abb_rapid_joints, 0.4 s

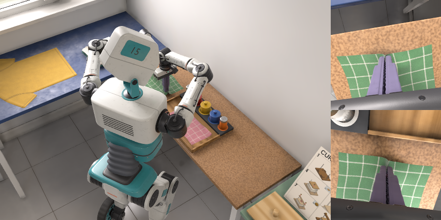R joints 107 2 -107 78 -70 79 11, 463 41 35, 0 0 -100, -87 49 0, 2. L joints 102 32 -104 70 -79 86 -83, 573 231 34, 1 1 -100, 87 -49 0, 2. Torso joints 216. Base. Camera -947 -762 1512, 61 35 -71, 48 -88 -3
T_ROB_R: MoveAbsJ [107.0,2.1,-106.6,77.6,-69.7,78.6,10.7], vmax, fine, tool0;
T_ROB_R: g_MoveTo 1.9;
T_ROB_L: MoveAbsJ [101.7,32.4,-104.3,70.3,-78.6,85.7,-82.9], vmax, fine, tool0;
T_ROB_L: g_MoveTo 1.9;
Set_torso [215.5];
Set_base [0.0,0.0,0.0];

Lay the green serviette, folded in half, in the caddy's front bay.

T_ROB_R: MoveAbsJ [114.0,2.1,-100.7,73.2,-64.3,88.1,8.0], vmax, fine, tool0;
T_ROB_R: g_MoveTo 2.7;
T_ROB_L: MoveAbsJ [108.9,30.5,-100.8,65.8,-75.3,95.6,-84.6], vmax, fine, tool0;
T_ROB_L: g_MoveTo 2.5;
